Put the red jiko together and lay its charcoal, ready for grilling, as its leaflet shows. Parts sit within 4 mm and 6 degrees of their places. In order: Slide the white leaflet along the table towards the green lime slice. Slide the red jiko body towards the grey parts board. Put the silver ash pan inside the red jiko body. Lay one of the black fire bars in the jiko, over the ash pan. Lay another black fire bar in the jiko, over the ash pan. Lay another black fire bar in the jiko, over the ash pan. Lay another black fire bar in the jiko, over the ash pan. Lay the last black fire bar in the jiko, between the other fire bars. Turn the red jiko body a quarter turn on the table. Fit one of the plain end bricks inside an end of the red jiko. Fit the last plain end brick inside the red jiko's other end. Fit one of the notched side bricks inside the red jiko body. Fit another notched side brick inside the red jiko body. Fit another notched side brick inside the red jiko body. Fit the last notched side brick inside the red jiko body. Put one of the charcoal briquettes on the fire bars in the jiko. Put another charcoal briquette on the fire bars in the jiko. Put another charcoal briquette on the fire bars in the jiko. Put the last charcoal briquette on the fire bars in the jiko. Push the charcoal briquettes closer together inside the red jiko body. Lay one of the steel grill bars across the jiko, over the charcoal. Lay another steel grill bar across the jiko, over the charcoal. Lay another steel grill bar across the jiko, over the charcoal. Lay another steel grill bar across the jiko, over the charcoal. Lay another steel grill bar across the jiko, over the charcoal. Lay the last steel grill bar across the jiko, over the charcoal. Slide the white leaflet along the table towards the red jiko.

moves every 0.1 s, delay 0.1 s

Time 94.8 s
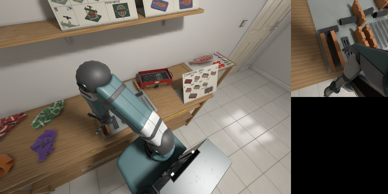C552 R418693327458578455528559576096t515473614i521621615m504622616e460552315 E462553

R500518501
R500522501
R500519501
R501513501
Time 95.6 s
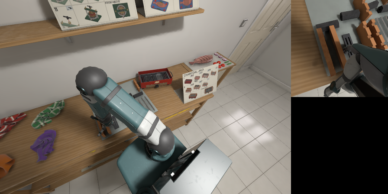C552 R419703329457578455529559575096t515473614i521621615m504622616e455559319 E462553

R520499516500506500500
R510493509
R502485501500500500500m499501499
R499484502504490501500
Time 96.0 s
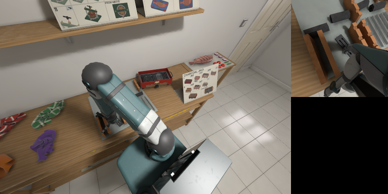C552 R426702334454578459535559573096t515473614i521621615m505621616e458558322 E462553

R501489508508480503500
R504498515513471503500
R506506519517467503500
R507510520519465502500
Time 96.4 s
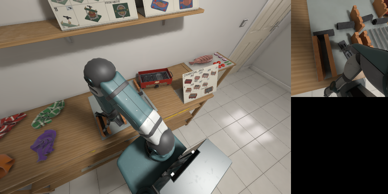C552 R427697337462581456514552585096t515473614i521621615m504621615e462555323 E462553

R507510519521465500500
R508510519522466499500
R508510518523467498500
R508510517523468496500
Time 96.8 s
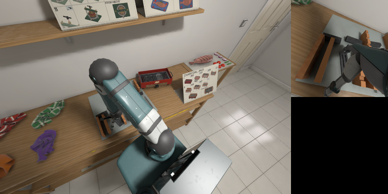C552 R430702345481593467468526591096t515473614i521621615m504621615e462559329 E462553

R508509516523470495500
R506508513521475495500
R505507510517480496500
R504504506511488497500
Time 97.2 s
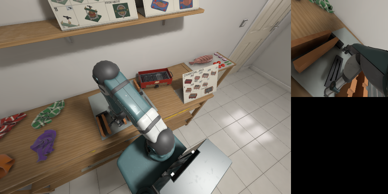C552 R434706352496600494434502575096t515473614i521621615m504621615e461565334 E462553

R502502503
hold
R500500500
R500500500t501497498i500502498m500502499
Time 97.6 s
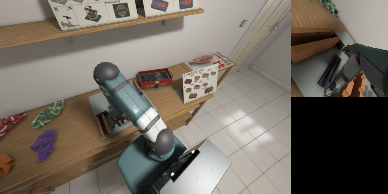C552 R435707354498600503426497567096t515473614i521621615m504621615e460567335 E462553

R501508499499501500500
R502518498499502501500
R502522498
R500519499
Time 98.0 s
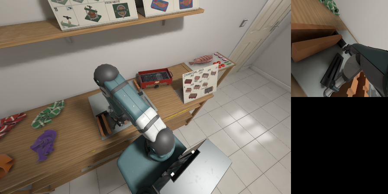C552 R435712354498600502427497568096t515470612i521623613m504623614e459570336 E462553

R500511500
R500504500
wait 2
Rt500503503i500495504m501495504
hold
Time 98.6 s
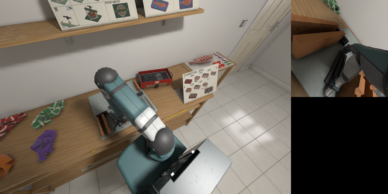C552 R435715354498600502427497568096t515470612i521623613m504623614e457576338 E462553

Rt500503502i500495504m500495504
Rt500502501i500494504m500494504
Rt500503501i500494504m500494503
Rt500503502i500499500m500499500
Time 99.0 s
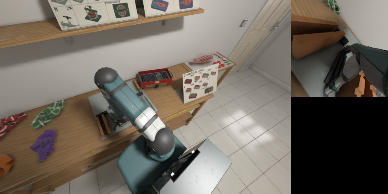C552 R435715354498600502427497568096t516473615i521617617m504617619e457576338 E462553

Rt500504502
Rt500505502i500493503m500497501
Rt500510503i500488505m500493502
Rt500513505i500484506m500490503
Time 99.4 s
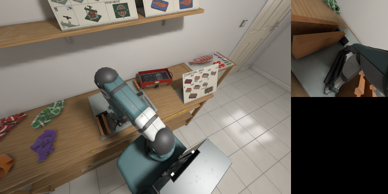C552 R435715354498600502427497568096t516477617i521616618m504617620e457575338 E462553

hold
Rm500492502
hold
hold
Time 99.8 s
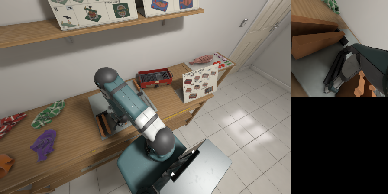C552 R435715354498600502427497568096t516477617i521614619m504614621e457575338 E462553

R500500500
hold
R500499500
R501496500
R500488500
R500478500
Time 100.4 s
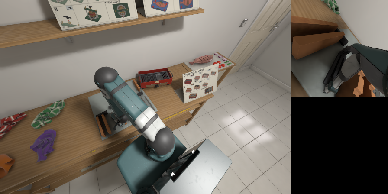C552 R435714353498600502427497568096t516477617i521614619m504614621e458575338 E462553

R500465500
R500455500
R500455500t498512504
R501462500
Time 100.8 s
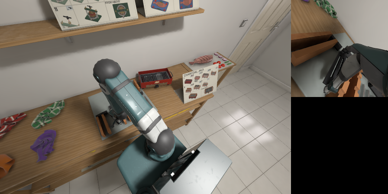C552 R435699354497600502427497568096t516477617i521614619m504614621e463562333 E462553

R501478500
R500491500
hold
hold
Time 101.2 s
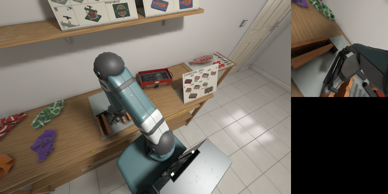C552 R435692353498600502427497568096t516477617i521614619m504614621e468553328 E462553

hold
B497500507
B492500518
B485500533
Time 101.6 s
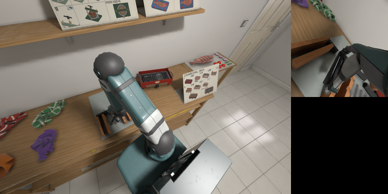C552 R435692353498600502427497568096t515477617i521614619m504614621e469553328 E462553

R500498498 B480499545
B475499557
B471498566
B467498573
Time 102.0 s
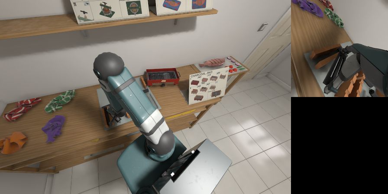C552 R435692353498600502427497568096t515477617i521614619m504614621e469553330 E462553

B465497578
R501499499 B464497579
B464497579
R500499500500500500500 B465498575
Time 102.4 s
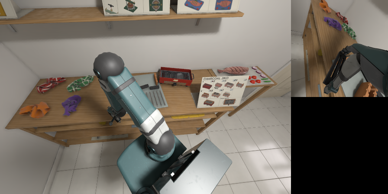C552 R435692353498600502427497568096t515477617i521614619m504614621e469553331 E462553

Rt499511504 B468498571
B471498565
B476498555
B480499543
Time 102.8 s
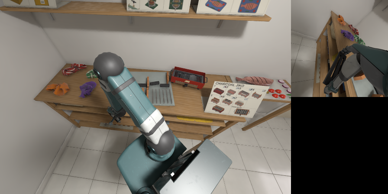C552 R435692353498600502427497568096t515477617i521614620m504614621e468553330 E462553

R501500501 B486499530
B492499516
B496500502
R500499502 B492500487
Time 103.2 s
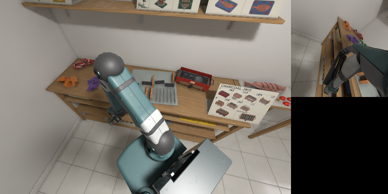C552 R435692354498600502427497568096t515477617i521614620m504614621e468553328 E462553

B483500472
Rt500510504i499486505m500492502 B473501457
B465501443
R501499500 B459502433
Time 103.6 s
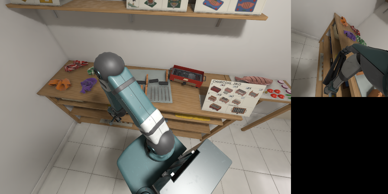C552 R435692354498600502427497568096t516476617i521613620m504613621e466553328 E462553

B454503425
R501499500 B451503420
B451504420
R501499500 B452504422
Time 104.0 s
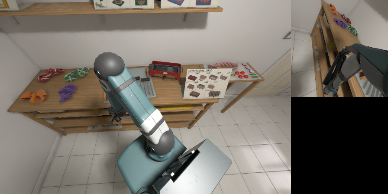C552 R435692354498600502427497568096t516476617i521613620m504613621e465553328 E462553

B456503429
R500499501500500500500 B461502439
R500499500t498511503i499488503m501494501 B468502450
B476501462
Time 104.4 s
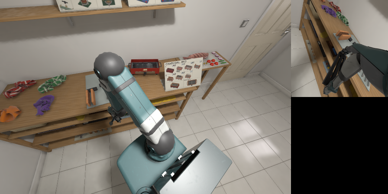C552 R435692354498600502427497569096t516476617i521613620m504613621e466553329 E462553

R499500500 B486501478
B496501490
R498499500i500486505m500492502 B508501491
B521500481
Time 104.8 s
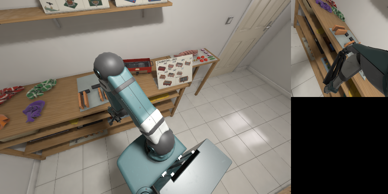C552 R435692354497600502427497568096t516478617i521614619m505614621e468553328 E462553

R500500502 B533500467
B544499454
B553498444
R500499501 B561497435
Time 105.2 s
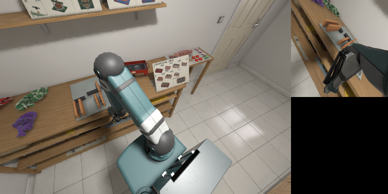C551 R435692354498600502427497568096t516478617i521614619m504614621e469553325 E462553

B566496431
B569496428
B568496428
B567496429
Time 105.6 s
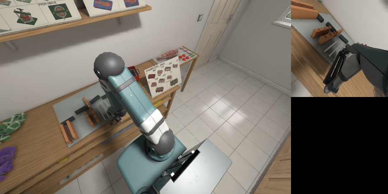C552 R435692354498600502427497569096t516478617i521614619m504614621e470553324 E462553

B563496433
B557497440
Rt498508503i499485505m500491502 B549497450
B538498460
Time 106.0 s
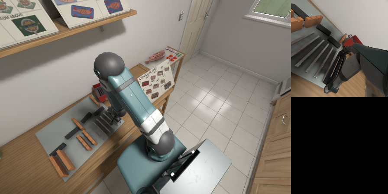C552 R436692353498600502427497569096t516478617i521614619m504614621e469553324 E462553

B527499473
B514499487
R501498498
hold
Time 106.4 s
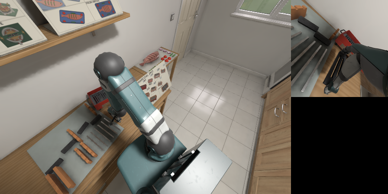C552 R435692353498600502427497569096t515477617i521613620m504614621e469553327 E462553

hold
hold
R500497501 B500500500
R501487503
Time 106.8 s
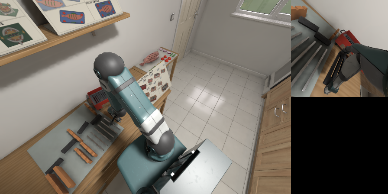C552 R435692353498600502427497568096t515477617i521613620m504614621e468553328 E462553

R501478509500502500500
R503481528501504499500
R504491548502507499500
R502498560502508498500
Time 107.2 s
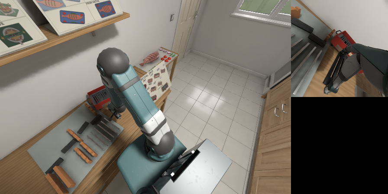C551 R436685361498600503430497571096t515477617i521613620m504614621e473548327 E462553

R498499563501507498500
R492498563502505499500
R486498561502504499500
R481498561
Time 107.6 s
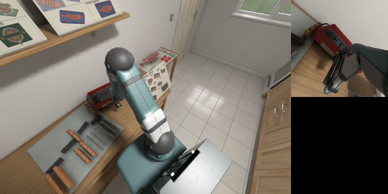C552 R433685386501600505436497577096t515477617i521613620m504614621e476552334 E462553

R479498561502502499500
R478498560
R478498559502501500500
R478499558502501500500
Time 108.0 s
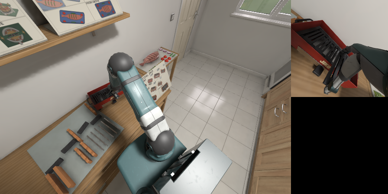C552 R425685411502600506438497579096t515477617i521613620m504614621e474562342 E462553

R480501553501501500500
R486511536
R493519519501500500500
R498516506
